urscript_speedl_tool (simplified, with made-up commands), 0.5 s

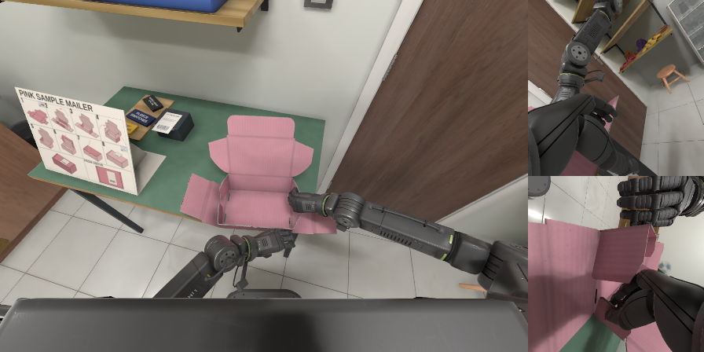R 110 611 322, -10 63 77, -97 11 -22, 0, tips 13 33 104, 18 45 105, 3 42 105, -11 40 102, -23 40 92. L 50 636 158, 35 93 13, -88 37 -30, 66, tips 12 0 104, 18 -79 105, 3 -79 105, -11 -79 102, -22 -80 90. Base. Head 0 56. Camera 1438, 0 83 56, 100 0 0

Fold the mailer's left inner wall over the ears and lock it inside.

right: speedl(in_tool([0.011, 0.010, 0.000, 0.14, -0.17, 0.13]), a=5)
right: rq_move(255)
right: set_thumb([0.000, 0.000, 0.000])
right: set_index([0.000, 0.000, 0.000])
right: set_middle([0.000, 0.000, 0.000])
right: set_ring([0.000, 0.000, 0.000])
right: set_little([0.000, 0.000, 0.000])
left: speedl(in_tool([0.000, 0.000, 0.000, 0.00, 0.00, 0.00]), a=5)
left: rq_move(46)
left: set_thumb([0.000, 0.000, 0.000])
left: set_index([0.000, 0.000, 0.000])
left: set_middle([0.000, 0.000, 0.000])
left: set_ring([0.000, 0.000, 0.000])
left: set_little([0.000, 0.000, 0.000])
set_base([0.000, 0.000, 0.000])
set_head([0.00, 0.00])
